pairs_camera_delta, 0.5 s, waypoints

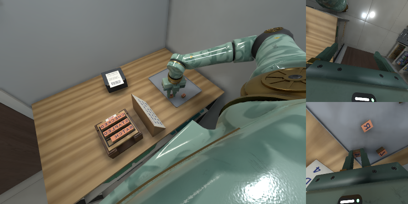R 103 -41 673, 0 56 83, 98 -17 12, 21. L -520 260 80, 0 56 83, -76 53 -36, 110. Base. Head -40 56. Camera 560, 0 -56 -83

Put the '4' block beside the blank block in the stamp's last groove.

R: position x=-32 y=-11 z=-73 rotation rx=+0.2 ry=-7.0 rz=-10.8 grip=-21 | L: position x=+0 y=+0 z=+0 | base forward=+0 left=+0 turn_left=+0.0 | head pan=+0.4 tilt=-0.1
